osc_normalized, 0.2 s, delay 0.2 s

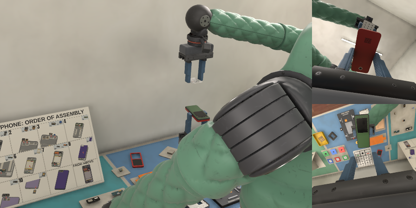R 601 -268 448, 0 0 -100, 32 95 0, 41. L 561 -247 323, 0 0 100, 46 89 0, 48. Base. Camera -190 804 942, 61 -68 -41, -73 -68 4

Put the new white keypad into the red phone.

[-0.014, 0.005, -0.195, 0.000, -0.003, -0.055, 0.29, 0.002, -0.001, -0.001, 0.000, 0.000, 0.000, 0.32, 0.000, 0.000, 0.000]
